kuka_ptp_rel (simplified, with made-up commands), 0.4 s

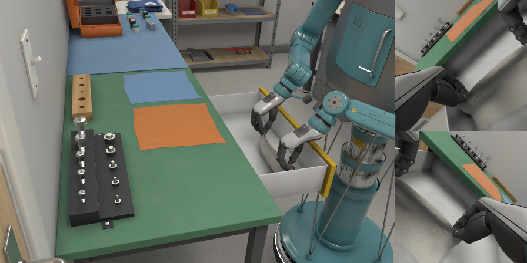R joints 12 26 -58 109 -13 -74 65, 354 -97 766, 0 0 -100, 100 -1 0, 0, tips 15 36 124, 21 48 125, 4 46 125. L joints 11 24 -58 109 -15 -74 64, 349 92 766, 0 0 -100, -100 0 0, 0, tips 16 -45 124, 21 -58 125, 4 -56 125. Torso joints 363. Base. Camera 868 876 1430, -24 -81 -53, -96 26 4

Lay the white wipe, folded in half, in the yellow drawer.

R: PTP_REL {A1 0.69, A2 -0.66, A3 0.23, A4 -2.49, A5 0.36, A6 1.66, A7 -0.08}
L: PTP_REL {A1 0.81, A2 -0.63, A3 0.32, A4 -2.50, A5 0.51, A6 1.65, A7 -0.13}
